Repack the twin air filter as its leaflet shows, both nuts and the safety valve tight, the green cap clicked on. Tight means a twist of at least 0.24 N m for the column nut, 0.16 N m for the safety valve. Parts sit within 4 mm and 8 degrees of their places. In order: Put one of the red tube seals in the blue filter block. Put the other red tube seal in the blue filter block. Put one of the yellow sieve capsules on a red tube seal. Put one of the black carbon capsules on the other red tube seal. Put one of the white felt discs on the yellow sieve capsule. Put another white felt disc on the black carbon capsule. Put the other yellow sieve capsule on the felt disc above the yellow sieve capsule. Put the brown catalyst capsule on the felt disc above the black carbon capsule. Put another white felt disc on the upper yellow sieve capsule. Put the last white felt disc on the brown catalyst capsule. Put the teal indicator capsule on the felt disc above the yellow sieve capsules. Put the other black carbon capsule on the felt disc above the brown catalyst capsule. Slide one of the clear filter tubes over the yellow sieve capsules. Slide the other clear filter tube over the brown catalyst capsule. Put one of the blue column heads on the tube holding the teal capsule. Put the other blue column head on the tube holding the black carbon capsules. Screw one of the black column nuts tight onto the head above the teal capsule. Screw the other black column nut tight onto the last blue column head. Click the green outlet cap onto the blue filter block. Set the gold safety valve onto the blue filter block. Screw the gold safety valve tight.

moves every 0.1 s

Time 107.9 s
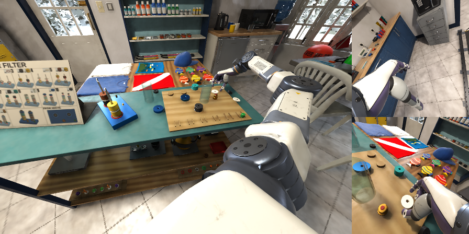C544 R567602428473594481443500582034t515512624i515580625m506543574r490540566l479540559e597556337 L358562117500600500564500577096t515512623i521394624m504394625r487393622l472396602e448547114 E457544

R498518507
R499513503501500499500
R500508501
hold
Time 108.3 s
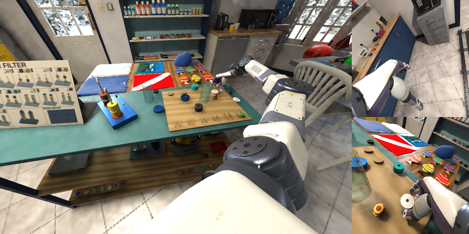C544 R567607429474595482443500582034t515512624i515580625m506543574r490540566l479540559e595559339 L358563117500600500564500577096t515512623i521394624m504394625r487393622l472396602e448547114 E457544

hold
hold
Rt500506500i500494500
Rt500512500i500488500
Rt500512500i500488500
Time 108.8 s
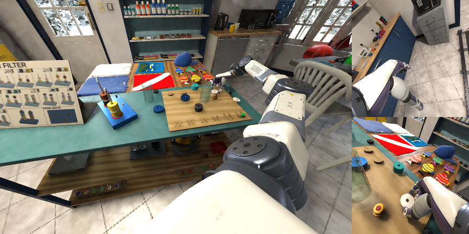C544 R567607429474595482443500582023t515520624i515572625m506543574r490540566l479540559e595559339 L358562117500600500564500577096t515512623i521394624m504394625r487393622l472396602e448547114 E457544

Rt500510500i500488500
Rt501501499i501498499
Rt501508498i502490498m500500498r500500498l500500499
Rt500509498i501490498m500500497r500500497l500500497
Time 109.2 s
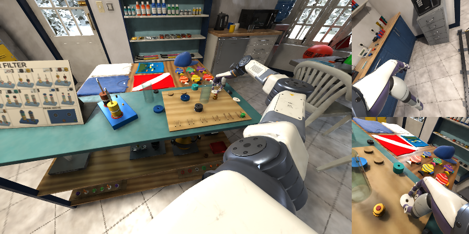C544 R567607429474595482443500582016t516524624i516567625m507543573r490540565l479540559e595559339 L358563117500600500564500577096t515512623i521394624m504394625r487393622l472396602e448547114 E457544

Rt500510498i501490498m500500497r500500497
Rt500511498i501489497m500500497r500500497l501500498
Rt501512498i502488497m500500497r500500497l501501498
R500500500t501513497i502487496m500500497l501501498
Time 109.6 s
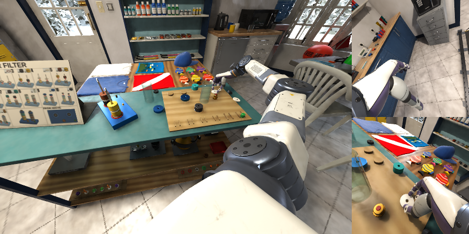C544 R567606429474595482443500582015t515524624i516567625m507543569r490540561l479540556e595559339 L359563117500600500564500577096t515512623i521394624m504394625r487393622l472396602e448547114 E457544

R500491500t501514497i502486496m500500497r500500497l500500498
R499480500t501512497i501488497m500500497l500500498
R497469499t500508498i500492498m500500497r500501497l500500498
R494464497t500506499i500494499m500501498r500501499l500501498
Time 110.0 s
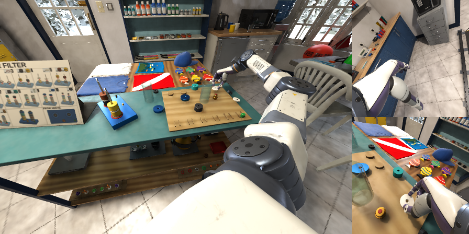C544 R566598429474595482443500582016t515524624i515567625m507543565r490540558l479540553e595558339 L358562117500600500564500577096t515512623i521394624m504394625r487393622l472396602e448547114 E457544

R487463494r500502499
R480464491
R470466486m500500501
R461467482501499501500t501507498i501493498l500500501
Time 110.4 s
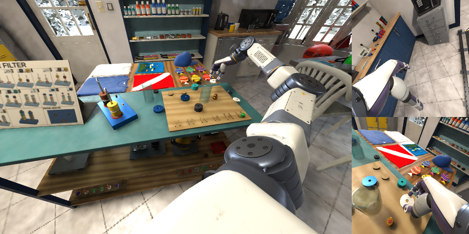C544 R559585425474595482443500582016t515524624i515567626m507544564r490542557l478541552e597555336 L358562117500600500564500577096t515512623i521394624m504394625r487393622l472396602e448547114 E457544

R455469480t500508498i501492498m500501500l501500500
R455471480t501510498i502490497m500501499r499501499l500500499
R455472480t501512498i502489497m500501498
R455472480t501513497i501487496
